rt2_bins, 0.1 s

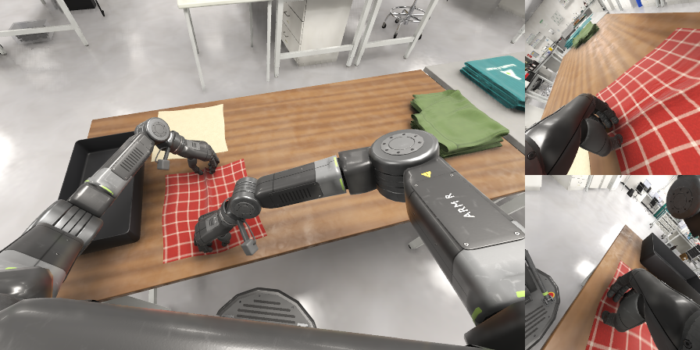R 260 158 15, 0 0 -100, -35 94 0, 25, tips 15 25 125, 21 65 125, 4 64 125, -13 63 122, -28 64 109. L 511 249 15, 0 -1 -100, -35 94 -1, 20, tips 15 -28 124, 21 -62 125, 4 -63 125, -13 -63 122, -28 -65 109. Base. Head 6 54. Camera 65 9 648, 58 6 -81, 10 -100 0

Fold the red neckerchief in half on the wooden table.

0 128 128 128 128 128 128 215 128 129 128 128 127 128 128 127 128 128 127 128 128 127 128 128 128 128 128 128 128 224 128 127 128 128 129 128 128 129 128 128 129 128 128 130 128 128 128 128 128 128
